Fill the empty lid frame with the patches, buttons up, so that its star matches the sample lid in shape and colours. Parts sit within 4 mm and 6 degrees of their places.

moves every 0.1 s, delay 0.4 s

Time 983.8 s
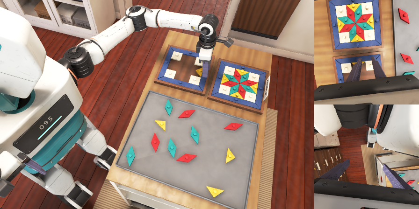C560 R408680281500600500556500583128e370634220 L562713417515599495472500404036e485663449

L509499450499502499500e519496472
L510500450499503498500e518496471
L511500450499502498500e516496469
L510502450499502498500
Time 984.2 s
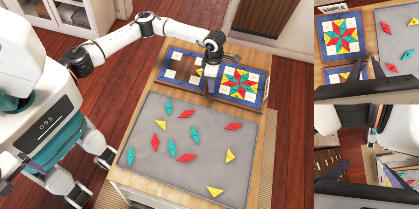C560 R408680281500600500556500583128e370634220 L567711394518598494468500405036e494662439

L510501450499503498500
L510502450499502498500
L510503450499502498500
L510504451499502498500
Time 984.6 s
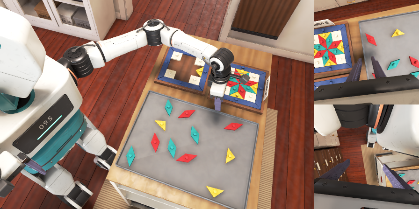C560 R408680281500600500556500583128e370634220 L571711372519598493466500406036e503661425

L510506451499502498500
L509508452499502498500
L508511460
L506516473500501498500
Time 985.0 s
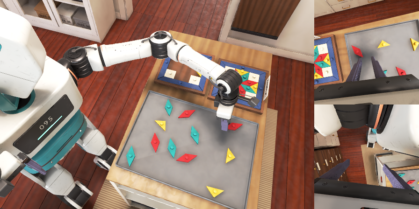C560 R408680281500600500556500583128e370634220 L575712349521597491462500407036e509660408

L503518485
L501516495
L501510499
hold
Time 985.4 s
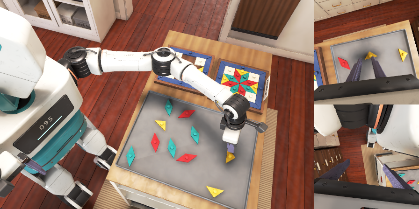C560 R408680281500600500556500583128e370634220 L579716329522597490460499408036e511661388

hold
hold
L500506500
L501513499
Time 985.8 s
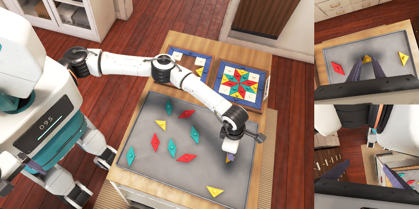C560 R408680281500600500556500583128e370634220 L580723325524597490459500409036e510664384

L501514499
L500511499
L500506500
hold
